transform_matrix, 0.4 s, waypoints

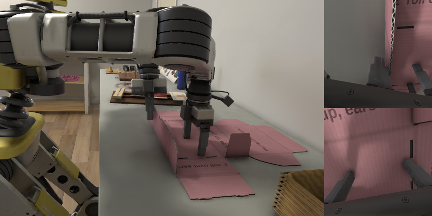R 450 -106 795, 2 0 -100, 9 -100 0, 100. L 335 15 832, 4 -31 -95, 97 -23 12, 0. Base. Camera 215 -724 1098, 20 93 -30, 98 -18 8
right matrix: 0.996 0.091 0.019 0.450 0.091 -0.996 0.002 -0.106 0.019 0.000 -1.000 0.795; gripper: 0.100
left matrix: 0.254 0.966 0.039 0.335 0.922 -0.230 -0.312 0.015 -0.292 0.115 -0.949 0.832; gripper: 0.000
base: 0.000 0.000 0.000

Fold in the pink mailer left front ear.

right matrix: 0.995 0.103 0.003 0.445 0.103 -0.995 -0.003 -0.108 0.002 0.004 -1.000 0.780
left matrix: 0.793 0.608 -0.037 0.309 0.606 -0.794 -0.045 0.070 -0.057 0.013 -0.998 0.820
